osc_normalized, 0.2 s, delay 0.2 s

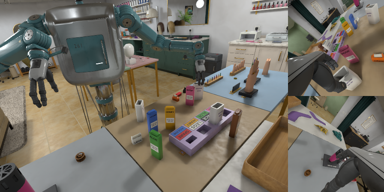R 462 -97 1100, 0 0 -100, 100 0 0, 96, tips 15 -12 123, 21 106 124, 4 106 125. L 144 653 928, 0 0 -100, -99 17 0, 52, tips 15 -14 125, 21 -80 126, 4 -81 125. Base. Camera 1006 220 1316, -89 7 -45, 12 99 -10

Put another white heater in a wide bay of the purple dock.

[0.000, 0.000, 0.000, 0.000, 0.000, 0.000, -1.00, 0.000, 0.000, 0.000, 0.000, 0.000, 0.000, 0.000, 0.000, 0.000, -0.001, 0.000, -0.032, 0.000, 0.000, 0.000, -0.02, 0.000, 0.025, 0.003, 0.000, -0.014, 0.003, 0.000, -0.006, 0.002, 0.000, 0.000, 0.000]
